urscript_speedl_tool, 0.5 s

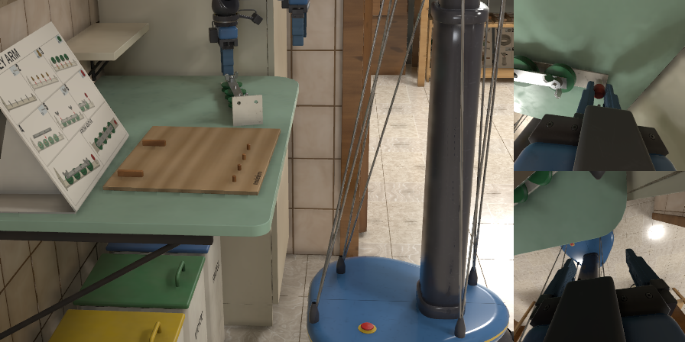R 103 466 2173, 0 100 0, 13 0 99, 94. L -94 551 2176, -1 100 0, -16 0 99, 21. Base. Camera 597, -1 36 93, 100 2 0

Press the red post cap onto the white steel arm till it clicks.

speedl(in_tool([0.000, 0.000, 0.000, 0.00, 0.00, 0.00]), a=5) # right
rq_move(0) # right
speedl(in_tool([0.000, -0.002, -0.019, 0.00, 0.00, 0.00]), a=5) # left
rq_move(223) # left
set_base([0.000, 0.000, 0.000])
